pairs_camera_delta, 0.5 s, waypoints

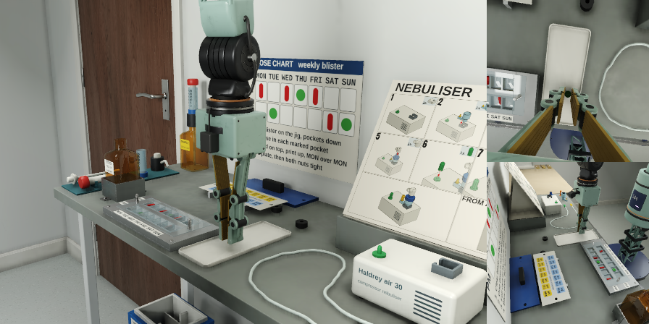R -25 136 939, 0 97 25, 67 19 -72, 14. Camera 408, 0 -97 -24

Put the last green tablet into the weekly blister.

position x=-96 y=-52 z=+43 rotation rx=+0.0 ry=+0.1 rz=-0.2 grip=-1
